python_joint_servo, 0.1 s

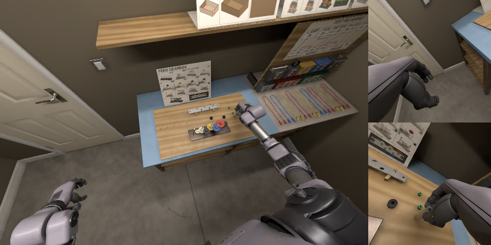R joints -1 42 74 22 -39 31, 459 -633 87, 7 -4 -100, 86 -50 9, 11, tips 15 32 124, 21 57 125, 5 58 125, -11 40 66, -27 38 59. L joints -9 36 122 26 -72 19, 441 389 206, 0 0 -100, -100 0 0, 44, tips 15 -18 124, 23 -76 126, 5 -76 125, -13 -76 122, -34 -77 109. Torso joints 797. Base. Head -29 62. Camera 216 -32 871, 41 -23 -88, -49 -87 0
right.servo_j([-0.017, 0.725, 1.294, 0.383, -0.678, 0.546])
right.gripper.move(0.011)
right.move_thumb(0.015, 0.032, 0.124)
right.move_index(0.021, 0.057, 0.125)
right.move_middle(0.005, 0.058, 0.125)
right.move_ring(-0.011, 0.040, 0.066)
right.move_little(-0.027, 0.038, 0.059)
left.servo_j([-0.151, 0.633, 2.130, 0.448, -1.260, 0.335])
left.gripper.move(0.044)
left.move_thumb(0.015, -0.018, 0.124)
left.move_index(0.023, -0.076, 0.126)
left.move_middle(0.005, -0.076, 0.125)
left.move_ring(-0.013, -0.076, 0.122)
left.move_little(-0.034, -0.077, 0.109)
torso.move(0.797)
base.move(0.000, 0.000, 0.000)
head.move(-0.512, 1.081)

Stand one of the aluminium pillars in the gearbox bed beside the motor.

right.gripper.move(0.000)
right.move_thumb(0.017, 0.052, 0.117)
right.move_index(0.020, 0.048, 0.122)
right.move_middle(0.005, 0.050, 0.121)
right.move_ring(-0.011, 0.040, 0.063)
right.move_little(-0.027, 0.038, 0.057)
left.move_thumb(0.014, -0.017, 0.124)
left.move_index(0.024, -0.076, 0.126)
left.move_ring(-0.014, -0.076, 0.122)
left.move_little(-0.035, -0.077, 0.109)
head.move(-0.510, 1.079)
